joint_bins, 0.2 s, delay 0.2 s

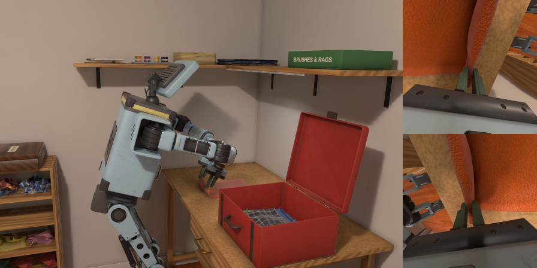R joints 93 4 -101 72 -78 84 -23, 396 24 56, -42 0 -91, 91 -1 -42, 12. L joints 96 38 -104 93 99 -83 -36, 401 204 55, -42 0 -91, -91 0 42, 11. Torso joints 468. Base. Camera -177 -1782 767, 27 94 -21, 96 -27 2

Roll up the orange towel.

125 119 130 102 137 142 113 22 125 119 130 107 138 115 116 22 128 128 128 128
